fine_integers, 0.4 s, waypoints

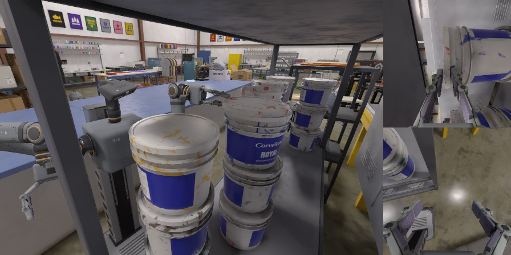R 386 -332 1133, 43 -16 -89, -11 -99 12, 106. L 555 219 1400, 99 17 -2, -3 0 -100, 19. Camera 922 -334 1557, -64 66 -39, 72 70 1
38571,-33197,113342,29213,-1258,6707,10595,55488,21934,139977,-13010,11033,-10716,1858

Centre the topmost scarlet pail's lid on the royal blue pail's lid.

38596,-33150,113356,29198,-1256,6721,10597,55492,21946,140002,-13047,11003,-10624,2338
